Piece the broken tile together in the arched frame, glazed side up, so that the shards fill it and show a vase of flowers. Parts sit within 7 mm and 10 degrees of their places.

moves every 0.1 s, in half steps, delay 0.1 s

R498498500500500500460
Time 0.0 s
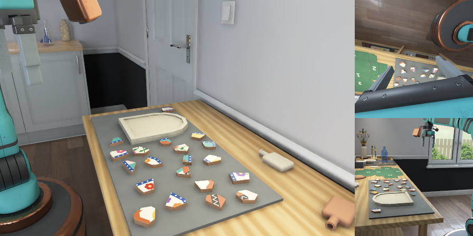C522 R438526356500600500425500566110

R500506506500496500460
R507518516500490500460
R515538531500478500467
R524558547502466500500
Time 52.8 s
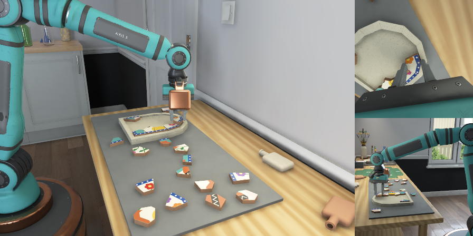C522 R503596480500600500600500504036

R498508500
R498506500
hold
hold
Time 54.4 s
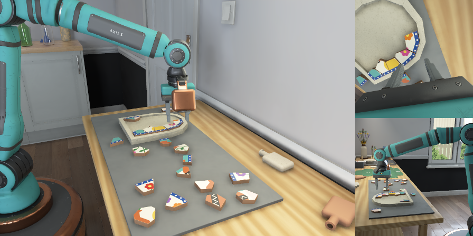C522 R502591464500600501599500517055

R493494334498462500500
R493496332500462500500
R495498330500462498500
R495498330498460498500
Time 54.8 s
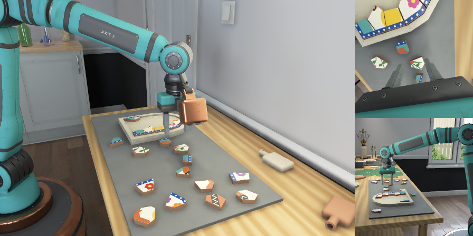C522 R502590437500600501593500538055

R493498330498460498500
R493498330498460500500
R493498330498460500500
R495502330498460500500
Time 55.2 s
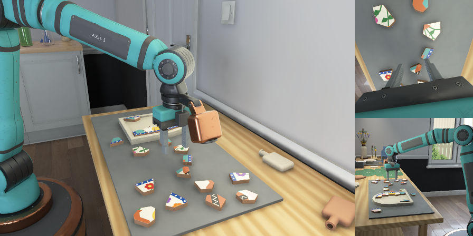C522 R501590409500600501581499558055

R493504334498462498500
R494514352498466498500
R495522376498472500500
R496526412498480500500
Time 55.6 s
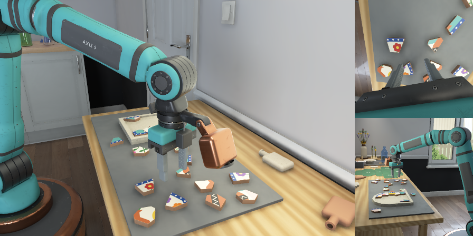C522 R500592382500600501567499574055

R497524442498488500500
R497516468
R497506484500496500500
R498500494500498500500
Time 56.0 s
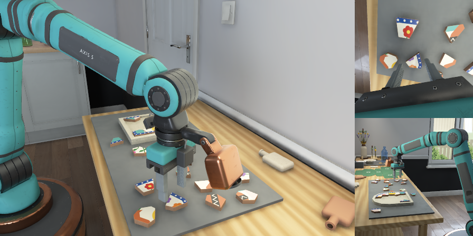C522 R500596373500600500562500579055

hold
R498498500
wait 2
R498508500
R498520500
R498526500
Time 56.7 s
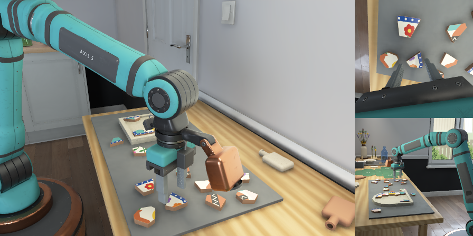C522 R500596372500600500561500579055

R498524500
R498516500
R498512500
hold
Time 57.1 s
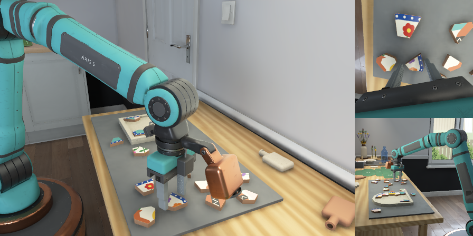C522 R500601372500600500561500579055

R498502500500500498486
hold
hold
hold
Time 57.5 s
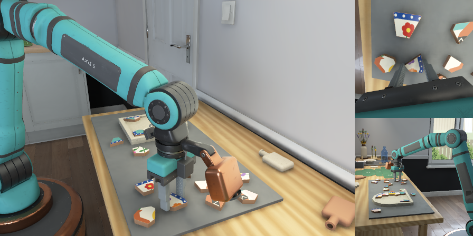C522 R500602372500600500561500579045

R496496500
R496486500
R496474502
R499458514
R497450530
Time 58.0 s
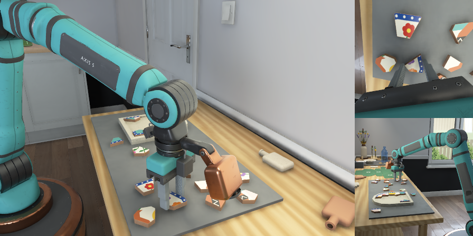C522 R500600372501600500561499579045

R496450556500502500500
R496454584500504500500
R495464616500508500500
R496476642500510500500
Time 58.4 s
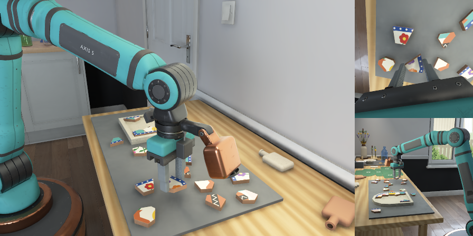C522 R500593380501600500562500579045

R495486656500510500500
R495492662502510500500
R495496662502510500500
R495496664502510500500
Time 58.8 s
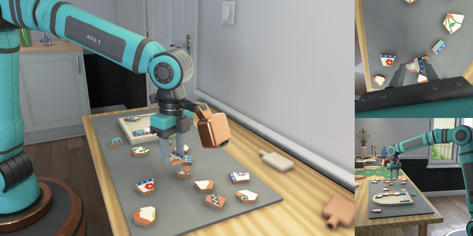C522 R500590404500600499566500575045

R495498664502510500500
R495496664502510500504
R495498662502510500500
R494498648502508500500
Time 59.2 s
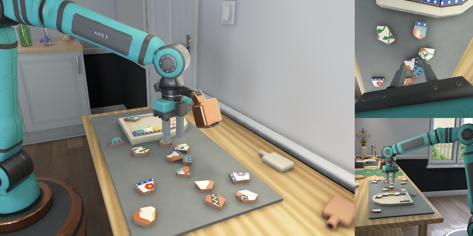C522 R499590432500600500570500571040

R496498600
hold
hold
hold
